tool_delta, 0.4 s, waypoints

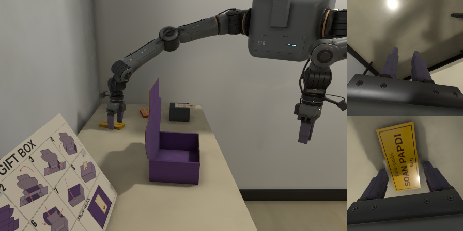R -281 493 1266, -8 100 3, 32 0 95, 75. L 458 359 837, 0 100 0, -64 0 -77, 30. Base. Camera 510, 1 33 94, 100 -3 0

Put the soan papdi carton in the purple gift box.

R500500500500500500494 L500500500 B500500500
